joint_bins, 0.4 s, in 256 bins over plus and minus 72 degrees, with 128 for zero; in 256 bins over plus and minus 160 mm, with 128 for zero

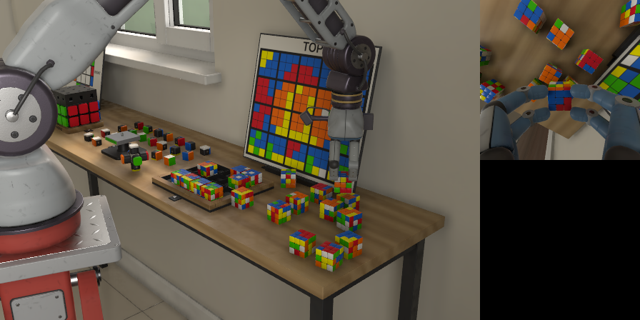R joints 84 44 94 0 42 -52, 345 -604 865, 0 -1 -100, 86 -52 0, 29, tips 18 -23 130, 18 22 130, -18 22 130, -18 -23 130. Torso joints 415. Base. Camera -568 -62 1286, 89 -31 -34, -34 -94 -2

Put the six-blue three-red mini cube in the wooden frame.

112 122 141 127 121 208 28 128 128 128 128 128 128 128 128 128 128 128 128 128 128 128 128
